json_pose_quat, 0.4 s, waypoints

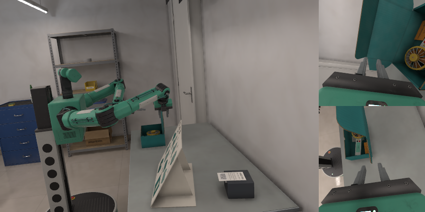R 675 -306 240, 6 50 -86, 99 -12 1, 37. L 588 18 245, 97 -17 -16, -16 -3 -99, 28. Base. Camera 390 -1899 647, 16 97 -21, 98 -18 -9
{"right": {"position": [0.675, -0.306, 0.240], "rotation": [0.171, -0.721, -0.641, -0.197], "gripper": 0.037}, "left": {"position": [0.588, 0.018, 0.245], "rotation": [0.402, -0.505, 0.568, -0.511], "gripper": 0.028}, "base": [0.000, 0.000, 0.000]}

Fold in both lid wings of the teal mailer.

{"right": {"position": [0.675, -0.306, 0.241], "gripper": 0.036}, "left": {"position": [0.611, 0.085, 0.255], "rotation": [0.242, -0.577, 0.649, -0.433], "gripper": 0.033}, "base": [0.000, 0.000, -0.001]}
